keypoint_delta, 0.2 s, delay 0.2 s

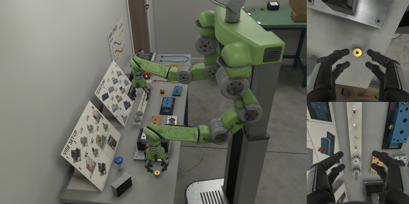R -160 1065 1518, 0 100 0, 99 -1 -16, 69, tips 19 -43 147, 18 43 147, -18 43 147, -18 -43 146. L -64 1136 978, 1 100 1, 100 -1 6, 41, tips 18 29 147, 18 -28 146, -18 -28 146, -18 28 147. Base. Camera 1196, -4 59 81, 100 7 0

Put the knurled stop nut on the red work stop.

R500500500495500501504500499t500500500i500500500m500500500r500500500 L499509501491500498509500499t500495500i500505500m500504500r500495500 B500500500
